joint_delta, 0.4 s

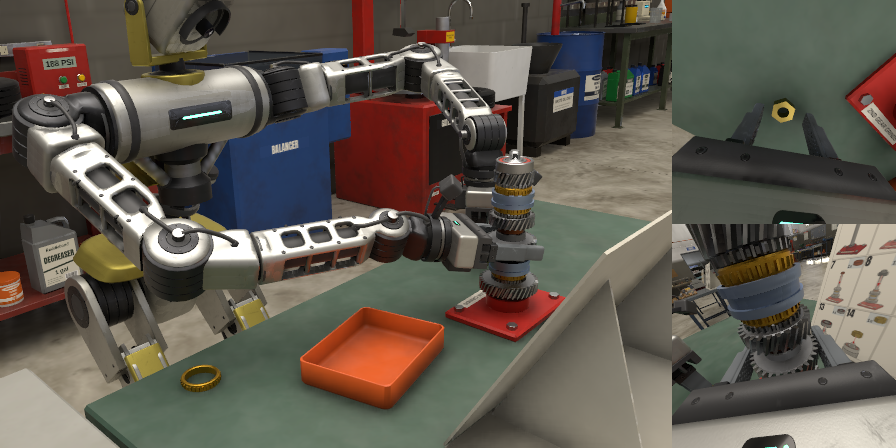R joints 61 -2 -79 68 -1 -16 -118, 559 235 870, 59 80 -15, 81 -59 0, 73. L joints 108 68 -123 104 -87 72 62, 417 352 790, 1 -1 -100, 48 -88 2, 55. Torso joints 302. Base. Camera 991 -580 1217, -67 67 -33, 71 70 -4

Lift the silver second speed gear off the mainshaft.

R573514484548587454487490 L545551541544509510438506 T502 B500500500
